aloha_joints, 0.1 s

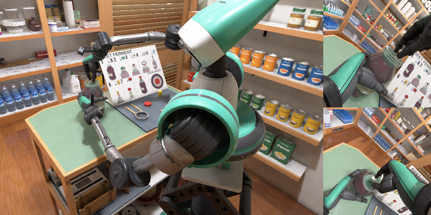R joints 116 37 -106 87 -109 75 -106, 617 -169 221, 0 0 -100, 94 -35 0, 6, tips 15 32 125, 15 61 126, 7 45 63, -11 43 56, -22 42 51. L joints 41 1 -41 72 51 -20 56, 610 -173 123, 8 -98 -19, -100 -8 -1, 96, tips 15 10 123, 21 -117 116, 4 -112 123, -13 -113 118, -28 -109 99. Torso joints 279. Base. Camera -12 646 652, 27 -82 -51, -94 -34 6
[0.718, 0.015, -0.709, 1.255, 0.891, -0.348, 0.969, 1.00, 0.015, 0.010, 0.123, 0.021, -0.117, 0.116, 0.004, -0.112, 0.123, -0.013, -0.113, 0.118, -0.028, -0.109, 0.099, 2.022, 0.641, -1.848, 1.527, -1.897, 1.315, -1.848, 0.06, 0.015, 0.032, 0.125, 0.015, 0.061, 0.126, 0.007, 0.045, 0.063, -0.011, 0.043, 0.056, -0.022, 0.042, 0.051, 0.279, 0.000, 0.000, 0.000]

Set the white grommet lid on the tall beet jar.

[0.719, 0.012, -0.709, 1.252, 0.890, -0.351, 0.972, 0.99, 0.015, 0.003, 0.126, 0.021, -0.115, 0.117, 0.004, -0.105, 0.124, -0.013, -0.110, 0.119, -0.028, -0.107, 0.100, 2.045, 0.639, -1.831, 1.515, -1.875, 1.341, -1.874, 0.09, 0.015, 0.030, 0.125, 0.015, 0.062, 0.126, 0.007, 0.044, 0.068, -0.010, 0.041, 0.060, -0.021, 0.040, 0.056, 0.279, 0.000, 0.000, 0.000]
